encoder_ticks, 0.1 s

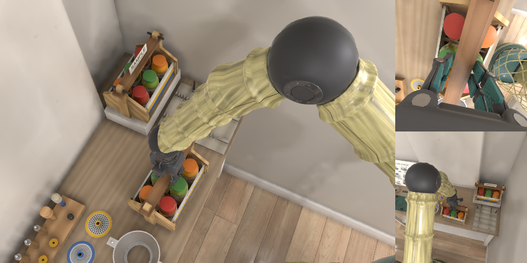R joints 131 -5 5 107 -2 -23 100, 707 -138 945, 0 0 -100, -100 2 0, 41. Torso joints 741. Camera 497 171 2003, 17 -40 -90, -89 -46 4
3539,1991,2109,3269,2031,1781,3185,41,741

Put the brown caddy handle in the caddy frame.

3539,1991,2109,3269,2031,1782,3185,45,741
